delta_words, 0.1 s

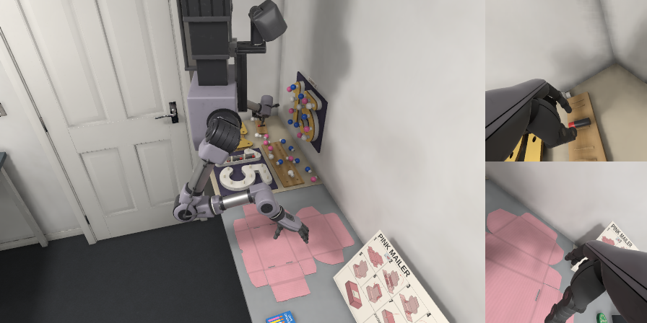R 174 1118 889, 1 99 -11, 100 0 7, 96, tips 15 -12 123, 26 105 124, 5 106 125, -16 106 122, -40 102 103. L 100 1221 1930, 0 100 0, 40 0 -92, 15, tips 15 -25 124, 22 -67 126, 5 -43 74, -11 -40 66, -27 -38 59. Base. Camera 2082, -1 63 78, 100 2 0

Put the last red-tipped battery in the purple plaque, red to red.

R right 0t500500500 L right 1 down 10 away 1 tipaway 0 close 1t500500500i500500500m500500500r500500499l500500500 B500500500
